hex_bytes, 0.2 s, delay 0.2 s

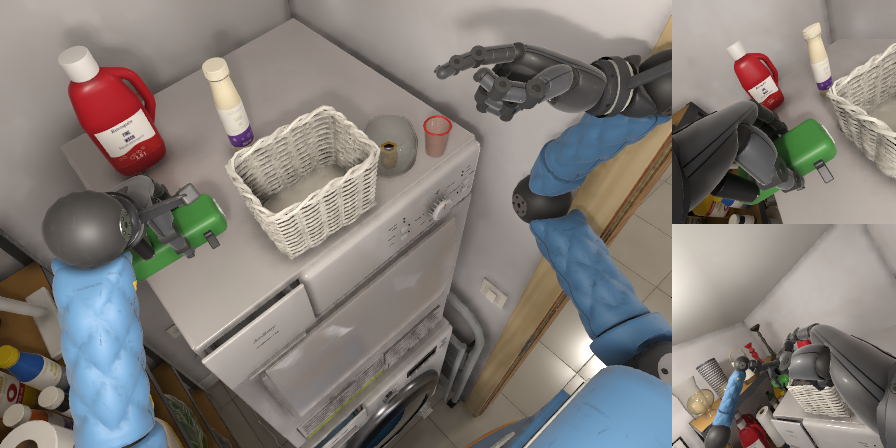R 122 354 370, -78 16 -61, -63 -31 72, 0, tips 35 77 94, 30 110 120, 6 40 65, -13 38 60. L -283 510 363, 12 98 15, 51 6 -85, 54, tips 17 -2 124, 26 -72 125, 6 -72 124, -15 -72 121. Camera 2294, -9 82 56, 99 10 0

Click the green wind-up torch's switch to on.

6FB81989783486687DFFF8008008008008008008008008008008008009A08D96E78798726D0984800800800800800800800800800800800800
